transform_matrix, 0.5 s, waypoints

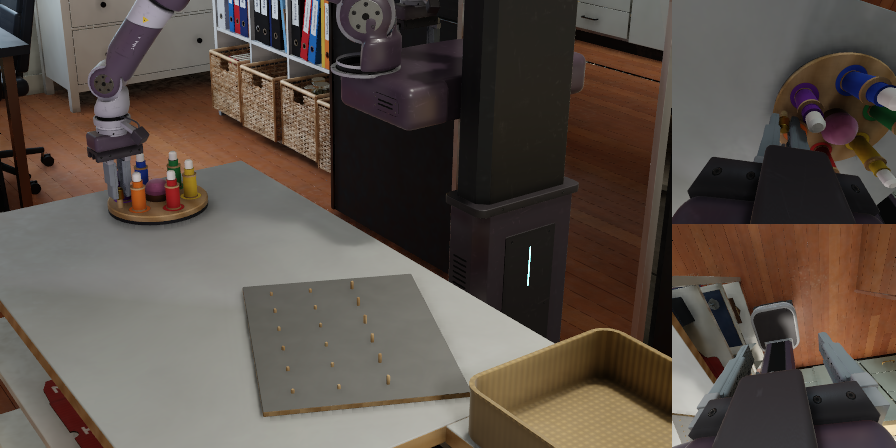R 328 -123 217, 0 0 -100, 0 -100 0, 94. L 334 588 56, 0 0 -100, 4 -100 0, 15. Base. Camera -1481 1254 789, 77 -50 -39, -55 -84 -1
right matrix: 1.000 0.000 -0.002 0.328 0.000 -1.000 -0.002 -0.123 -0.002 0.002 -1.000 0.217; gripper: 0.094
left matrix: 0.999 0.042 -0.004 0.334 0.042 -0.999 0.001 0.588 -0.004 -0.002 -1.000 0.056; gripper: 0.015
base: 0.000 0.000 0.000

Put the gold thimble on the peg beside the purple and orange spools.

left matrix: 0.999 0.042 -0.003 0.334 0.042 -0.999 0.002 0.588 -0.003 -0.002 -1.000 0.049; gripper: 0.000
